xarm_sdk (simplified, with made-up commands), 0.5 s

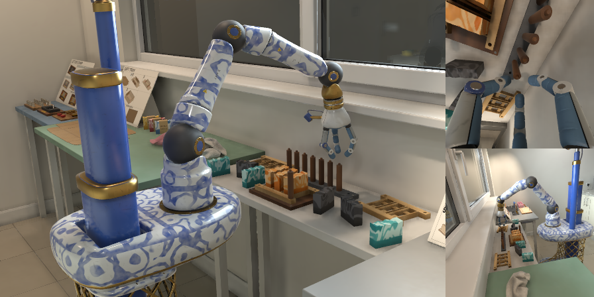R 574 -73 142, 14 -1 -99, 98 -13 14, 34, tips 0 -25 147, 22 13 146, -22 12 146. Base. Camera -615 -1195 627, 53 80 -27, 82 -57 -5
arm.set_servo_cartesian([573.5, -73.0, 142.2, 171.8, -0.2, 82.5])
arm.set_gripper_position(205)
arm.move_thumb(0.0, -25.4, 146.5)
arm.move_index(21.7, 12.6, 146.3)
arm.move_middle(-21.7, 12.3, 146.4)
base.move(0.0, 0.0, 0.0)

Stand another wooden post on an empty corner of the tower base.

arm.set_servo_cartesian([572.9, -73.0, 103.8, 171.7, -0.7, 82.5])
arm.set_gripper_position(208)
arm.move_thumb(0.0, -25.7, 146.6)
arm.move_index(22.1, 12.7, 146.4)
arm.move_middle(-21.7, 13.2, 146.1)
base.move(-0.1, 0.0, 0.0)
